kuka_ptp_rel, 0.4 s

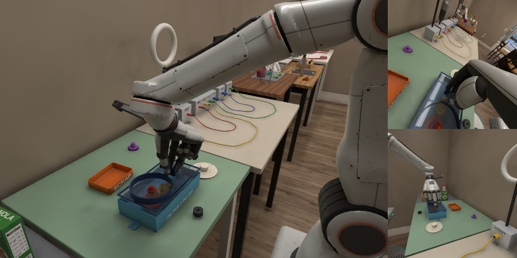R joints -9 2 120 -62 79 100, 518 -67 91, 10 1 -99, -5 -100 -2, 6, tips 21 51 176, 34 78 178, 8 78 178, -15 61 80, -31 60 72. Torso joints 394. Camera 167 475 527, 41 -80 -43, -88 -47 4

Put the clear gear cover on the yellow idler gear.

PTP_REL {A1 -0.01, A2 0.71, A3 0.59, A4 0.07, A5 -1.24, A6 1.37}
GRIP(0.0)
